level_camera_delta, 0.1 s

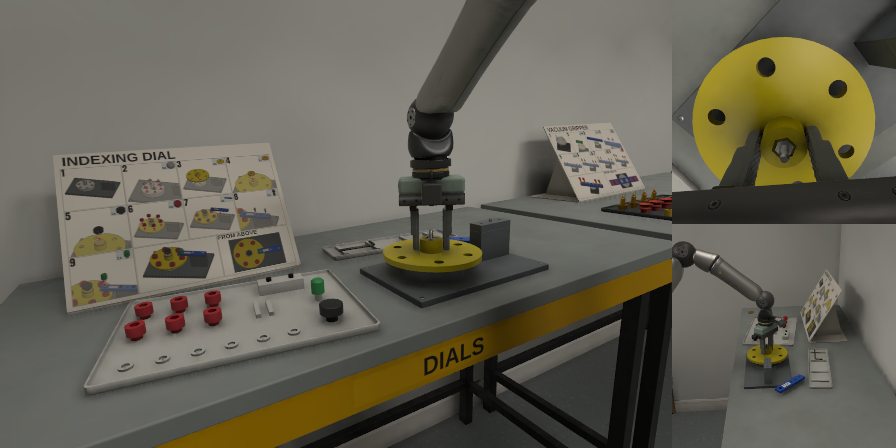R 163 192 661, 0 100 0, 98 0 -19, 42. Camera 260, -1 22 98, 100 6 0

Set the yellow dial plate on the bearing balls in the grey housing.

R501501500500500500510
